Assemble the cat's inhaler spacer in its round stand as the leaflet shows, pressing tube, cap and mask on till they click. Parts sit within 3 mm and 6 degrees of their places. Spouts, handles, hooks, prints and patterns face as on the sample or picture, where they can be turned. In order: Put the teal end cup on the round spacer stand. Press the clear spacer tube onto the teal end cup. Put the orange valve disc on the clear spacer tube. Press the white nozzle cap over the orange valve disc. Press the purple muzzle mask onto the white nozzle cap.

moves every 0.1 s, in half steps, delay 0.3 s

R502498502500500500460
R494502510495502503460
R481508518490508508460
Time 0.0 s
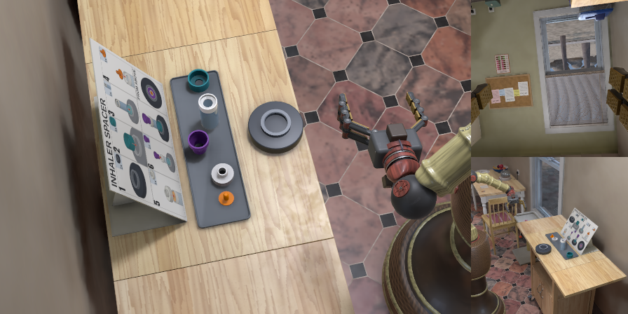C563 R559841460486529595401494487132e646770444

R468514530482512512500
R457522536475514516460
R450524542472516520460
R450524542472516520460
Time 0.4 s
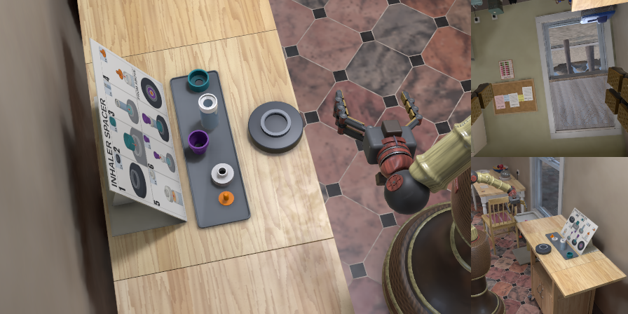C563 R555843463489535593401489493123e644770444

R450524542472516520462
R451522539472516520500
R451522539472516520500
R449524540472516520500
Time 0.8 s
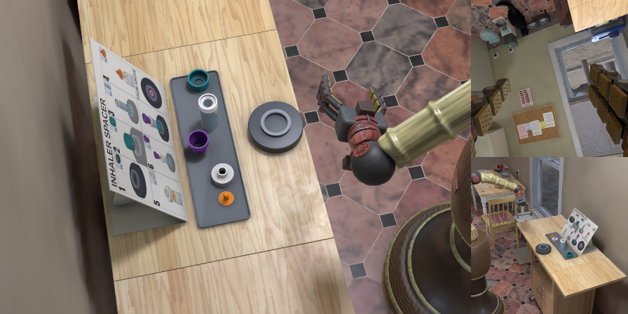C563 R545848470494550586403477507092e639771445

R450524542472516520500
R449524540472516520500
R447522540472516520500
R449522540472516520500
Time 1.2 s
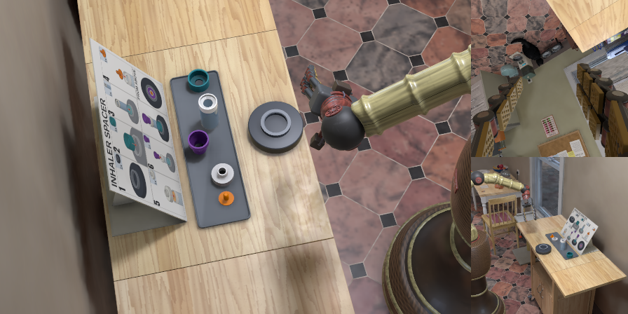C563 R532855479497568573410466527068e631772449

R449522540472516522500
R449522540472516522500
R449522540474516520500
R449524540474516520500
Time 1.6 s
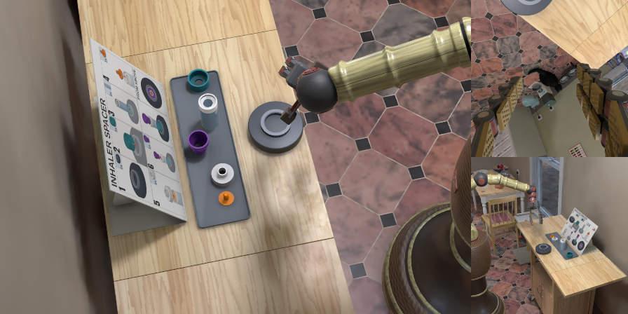C563 R522859487496580560418462544068e626773453

R447524540472518520500
R447522540472518522500
R449522540472516522500
R449522540472516520500
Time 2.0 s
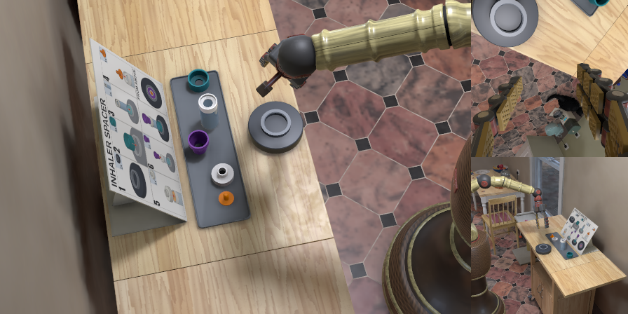C563 R509866496490590542432463563068e618776460

R449522540472516520500
R449524540472518520500
R447522540472518522500
R447522538474518522500
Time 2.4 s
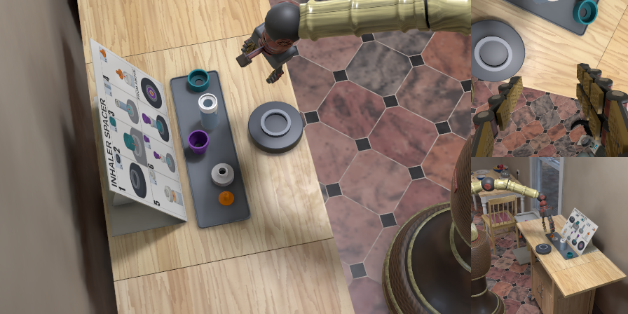C563 R499870503483595527444468576068e613779466

R449522538474516520500
R449522538472516520500
R447522538472518522500
R447522538472518522500
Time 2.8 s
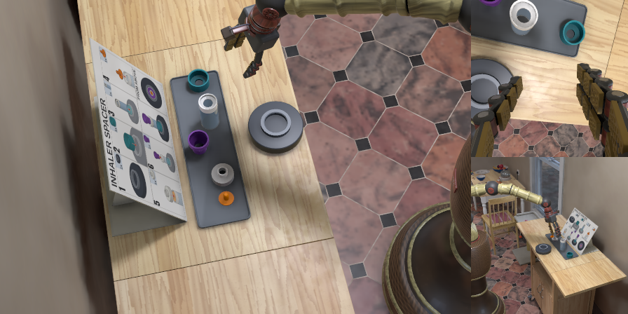C563 R487876511472595511459478588068e606784474

R452518533476516520500
R459516529477514517500
R471510519485510514500
R486506509492506508500
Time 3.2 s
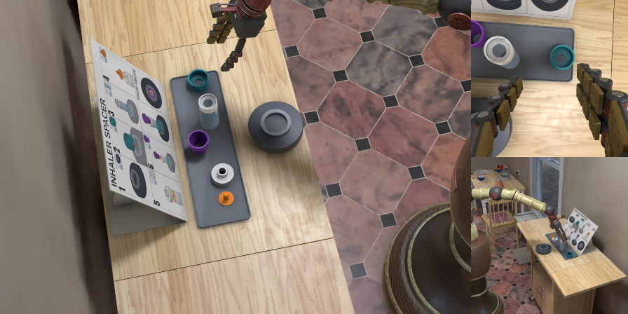C563 R475881519459591496473492596068e600791483

R496500499497502505500
R499496496498500502500
hold
Re494522499
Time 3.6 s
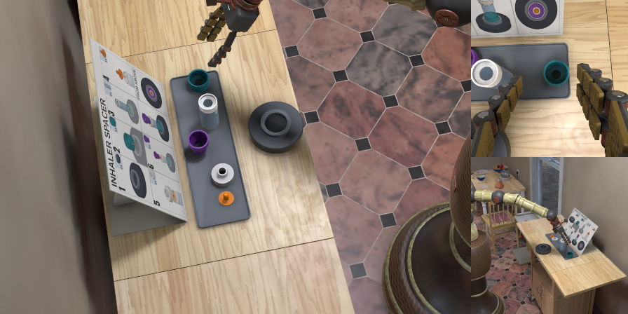C563 R469884524452587490479500598068e596797489

hold
R503496497
hold
hold
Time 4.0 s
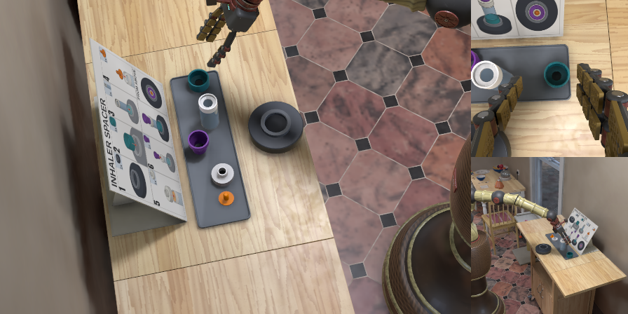C563 R469884523452587490479500598068e596797489

hold
R505494497
R505492495
hold
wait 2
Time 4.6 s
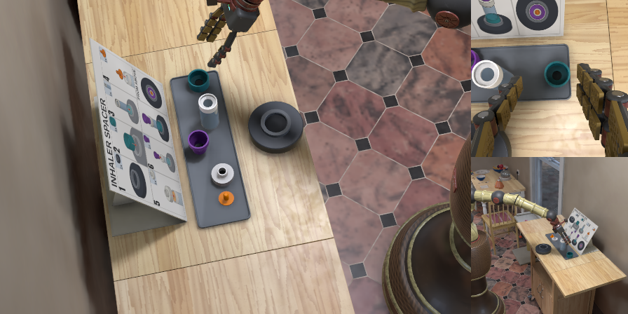C563 R470883523452587489479500598068e597797489

R496510499
R486526501
R474548504
R466564505
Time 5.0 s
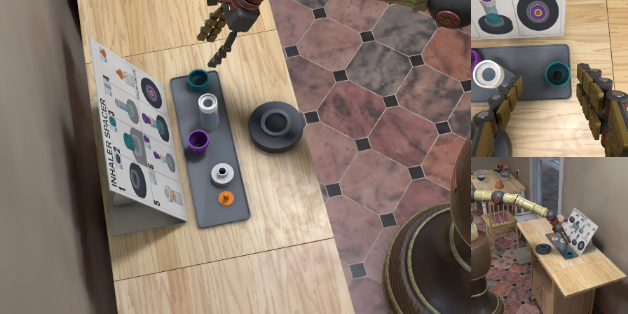C563 R470883523452587490479500598068e597797489

R468574505
R474572504
R484554501500502502500
R494534499
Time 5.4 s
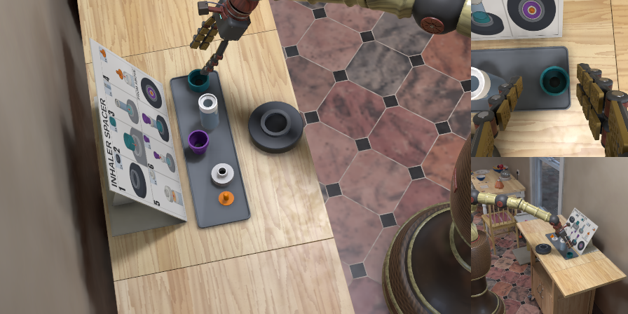C563 R463895524452587489479501598068e591804491

R500516498
R502508498
R502502498
hold
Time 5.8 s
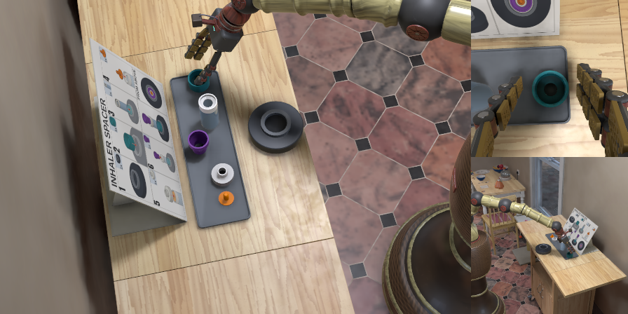C563 R460907525452587490480501598068e586813492

hold
hold
R502512498
R502530498500500500485
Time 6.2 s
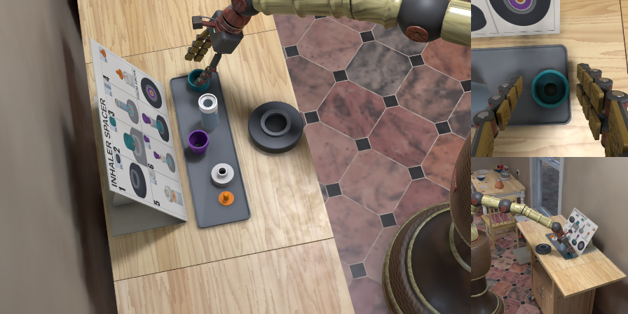C563 R460908525452587490480500598068e585814492

R502538498
R502526498
R503510497
hold
R504496499
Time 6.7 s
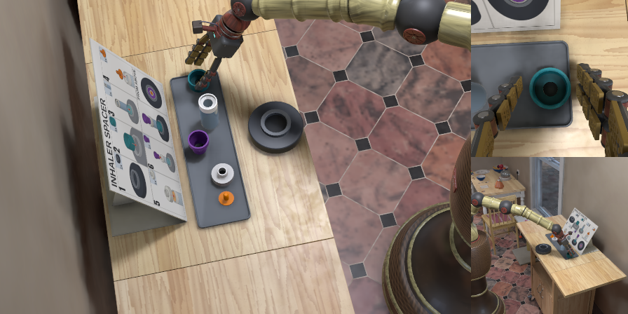C563 R459914525452587489480501598068e584817493

R502496500502500500490
R502498498
R502498498500500500500
R503498497500500500494
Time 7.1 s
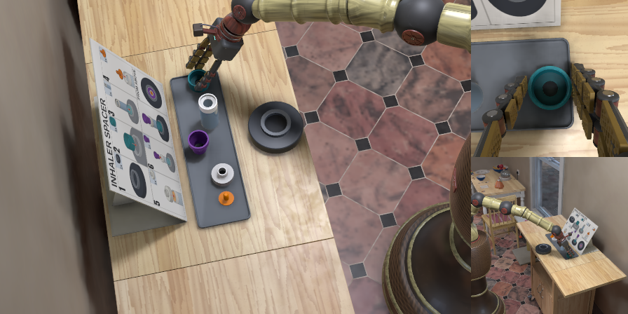C563 R460915525452587490480500598054e584818493

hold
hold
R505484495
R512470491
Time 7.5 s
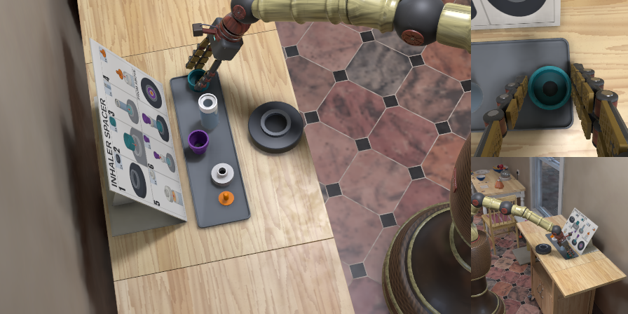C563 R459915525452587490480500598054e584817493

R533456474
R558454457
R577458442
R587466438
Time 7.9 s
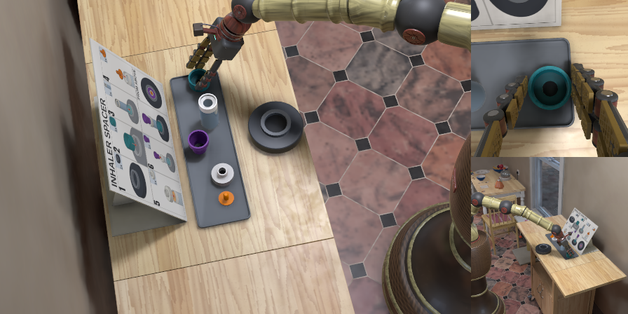C563 R461912524452587490480500598054e587812491

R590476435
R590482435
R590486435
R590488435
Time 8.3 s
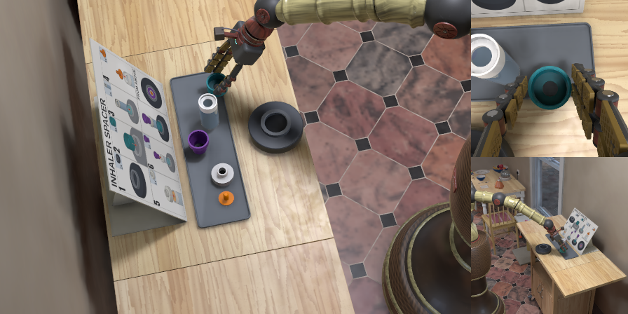C563 R477904512451587491480499598055e602797483

R588492436
R583494439
R567500451
R550502465
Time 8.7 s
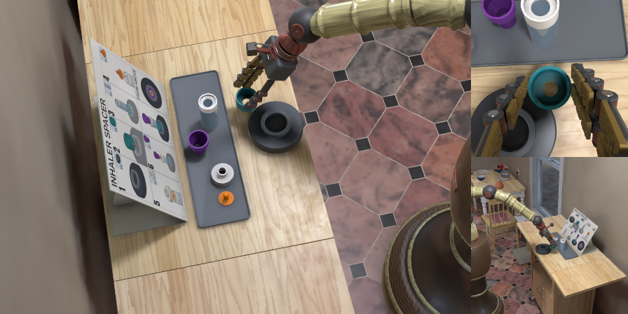C563 R494902501451587491480499598054e613789476

R529504481
R513504493
R506502499
hold
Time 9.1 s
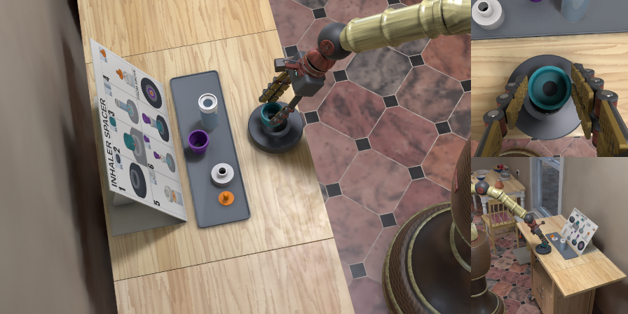C563 R508902490451587491480499598054e624783471

hold
R502494500
R502496500
R500506502
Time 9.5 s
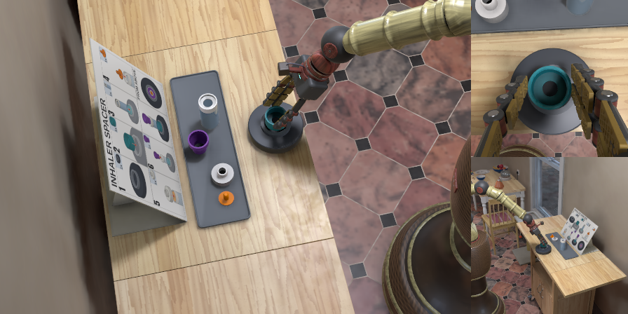C563 R510904489452587490480500598054e625783470

R501516506
R501520506
R502516502
R504514499
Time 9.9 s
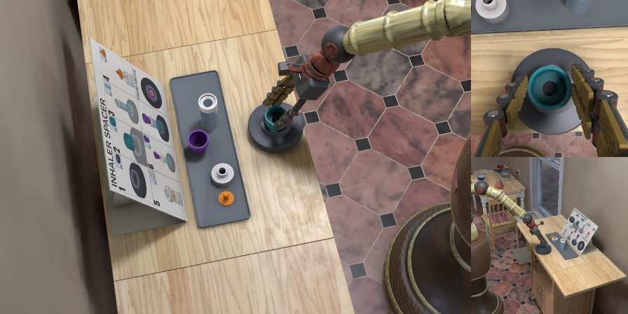C563 R510904489452587490480500598054e625783470

R504512499
R502508500
hold
hold
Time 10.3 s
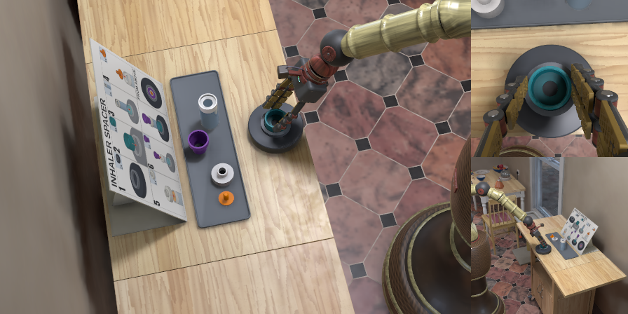C563 R510909490452587490480500598054e623786471

R502498502500500500510
hold
hold
hold
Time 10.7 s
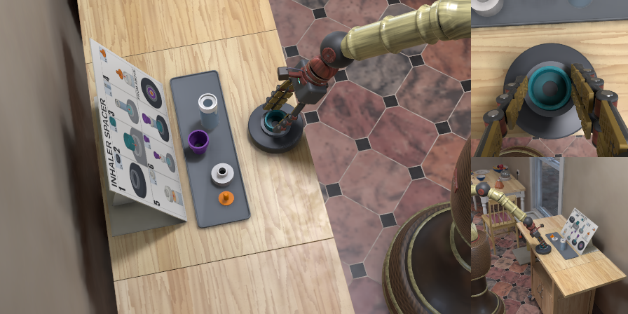C563 R510910490452587490480500598054e623786471

hold
R502498500
hold
hold
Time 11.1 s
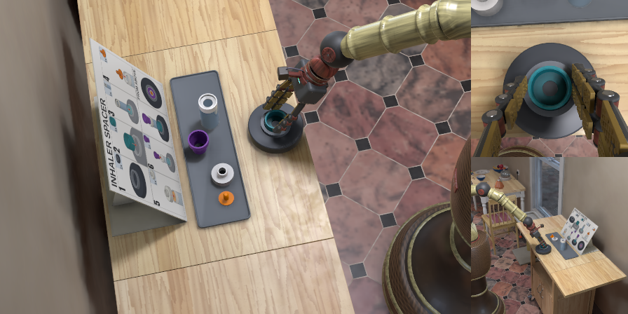C563 R510910490452587490480500598062e623787471

R502494500
R500482500500498502500
R494468501500498502495
R473456506498496502500
R449450509498494502500
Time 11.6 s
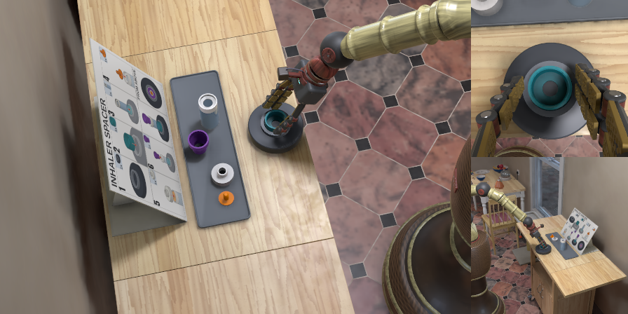C563 R510910490452587490480500598064e623786471

R427450512498494502500
R413452513498494502500
R407454514499492504500
R407458514501492506500
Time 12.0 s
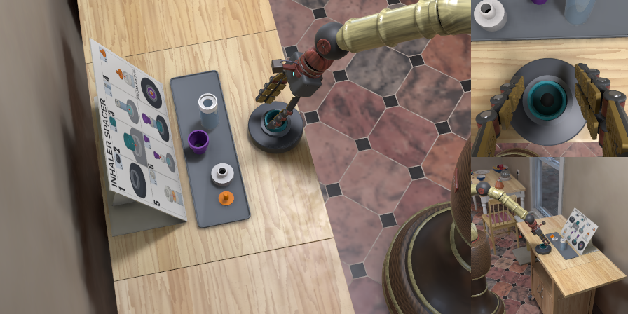C563 R504902491451586488477500597064e621785472

R411462513501492506500
R417468512499494504500
R435480510499496504500
R457490507
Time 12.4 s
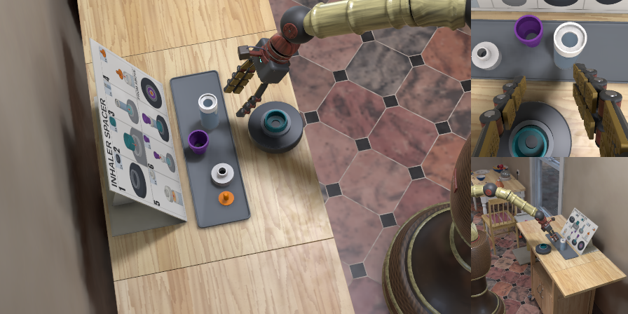C563 R484893493451586485471500596059e608787476

R478494503501498504500
R492496502
R500498500
hold
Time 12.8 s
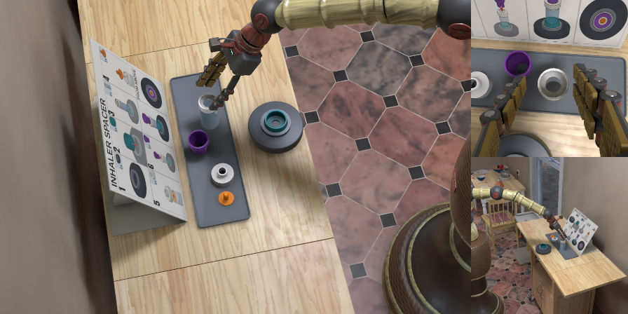C563 R469890495450585483468500595059e598792478

Re496538501
hold
hold
R502512502
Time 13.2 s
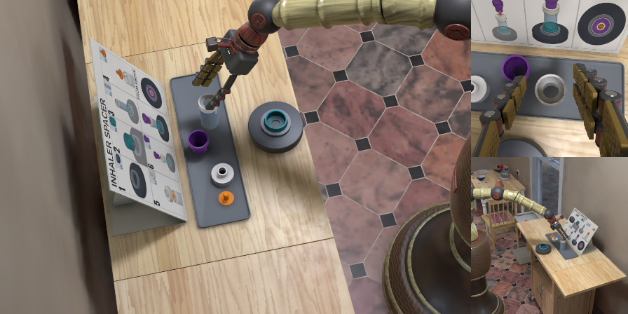C563 R468890495449584483467500595059e597793479

R502532502
R502552502
R502556500498500500477
R502546500
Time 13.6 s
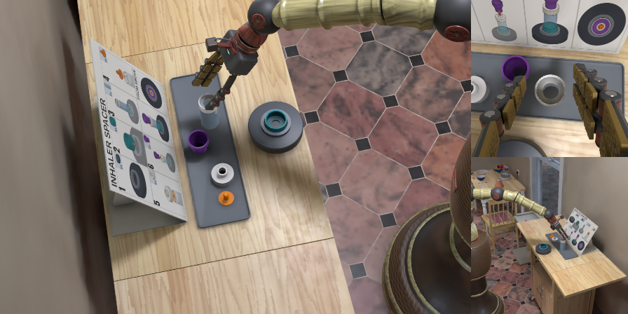C563 R468891496449584483467499595059e597794479

R504528499
R504508499
R504500499
hold
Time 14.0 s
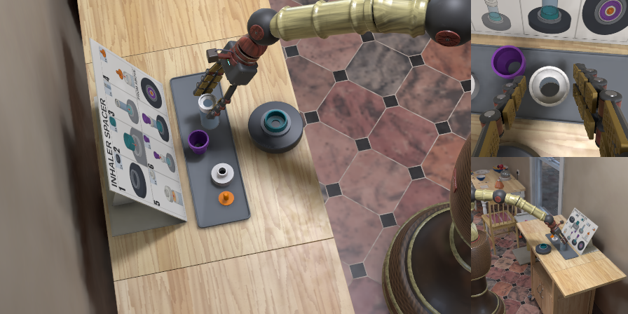C563 R468902496449584482467501594058e594800480

R502498500502500500490
R502498500500500500490
R502498500500500500500
hold
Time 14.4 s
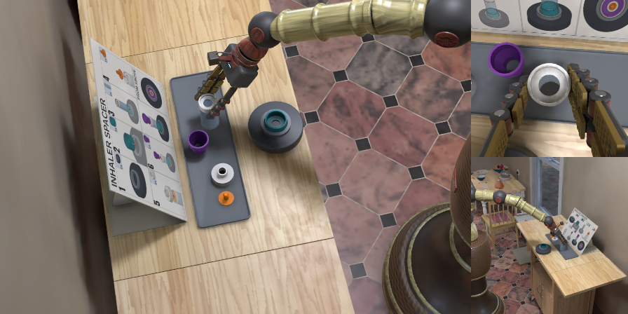C563 R468904496449584482467500595045e594800480

hold
R504484499
R510468498
R528446496
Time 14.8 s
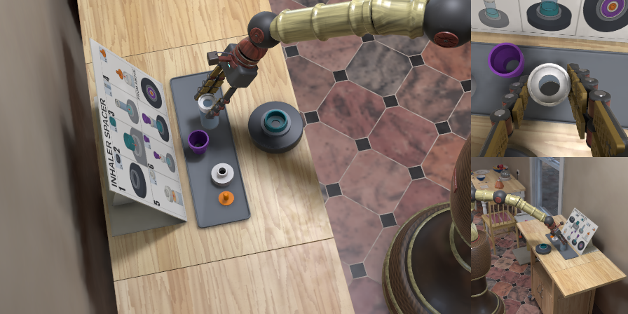C563 R468904496449584482467500595044e594801480

R552438493
R577442489
R593452486
R601464484
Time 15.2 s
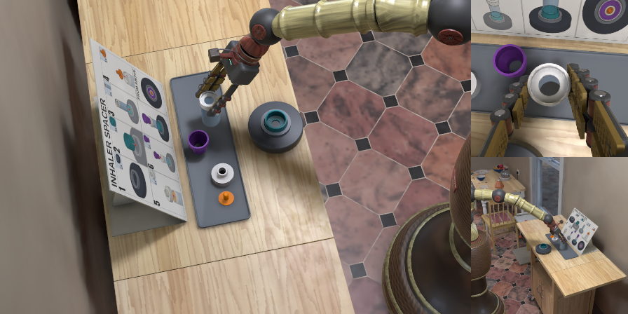C563 R470899495449584483467500595044e597796479

R601474484
R599484485
R591490486
R571496489
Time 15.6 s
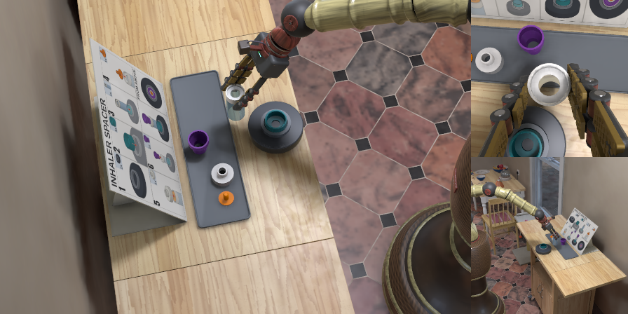C563 R488889493448584483468499595044e613784475

R552502493
R528506496
R514504499
hold
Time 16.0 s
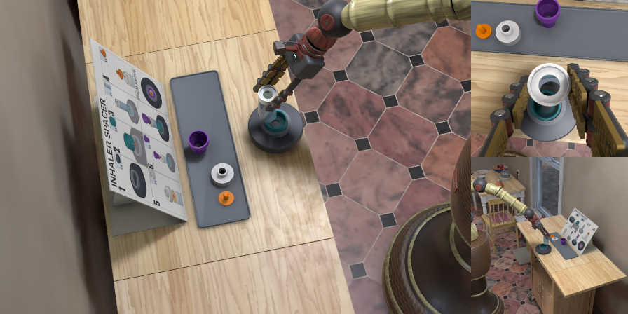C563 R506887491448584483468499595044e628778471

hold
hold
hold
hold
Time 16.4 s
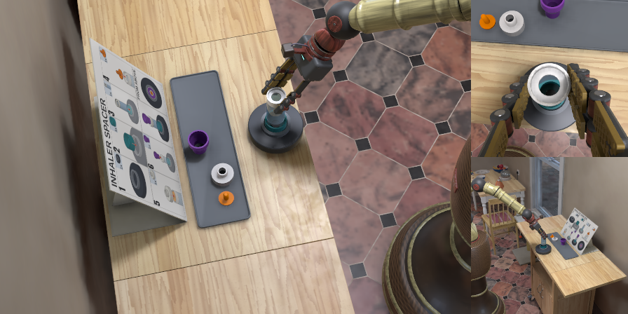C563 R509888490449584482467500595044e630777471

R502498502
hold
hold
hold
R502506500
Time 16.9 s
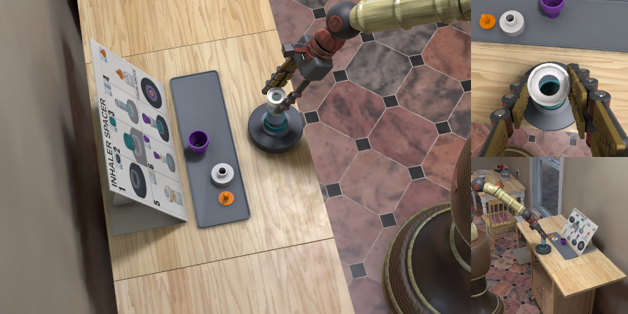C563 R510888490449584483467500595044e630777471

R502518500
R502522500
R502518500
R502514500
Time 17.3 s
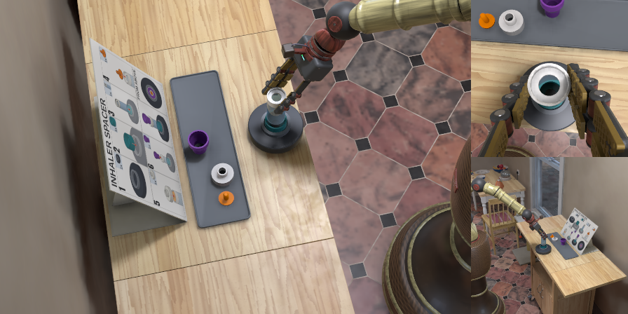C563 R510891490449584482467500594044e629778471

R504514499
R504514499
R504516499
R502516500
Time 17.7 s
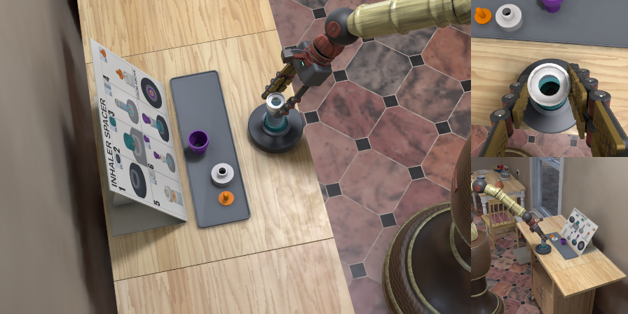C563 R509894490449584482467500595044e628779472

R502516500
R504522499
R505530497
R505538497
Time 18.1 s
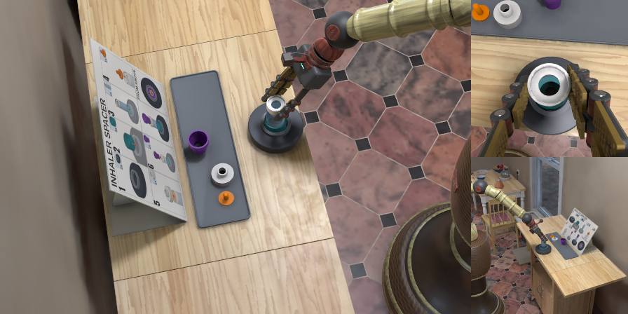C563 R510897490449584482467500595044e627781472

R505544497
hold
hold
hold
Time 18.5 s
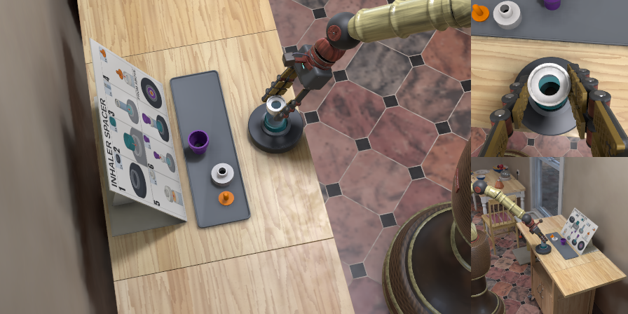C563 R510897490448583482467500595044e626782472

R507532496
R506520499501500496510
R506508499501500496508
R506500501501500496511
R506498501
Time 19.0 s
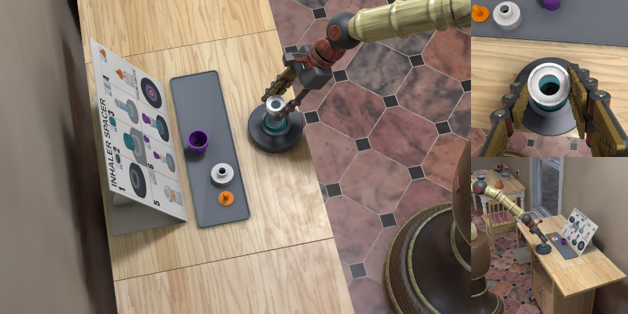C563 R509897490448583482468500595044e626782472

hold
hold
hold
hold
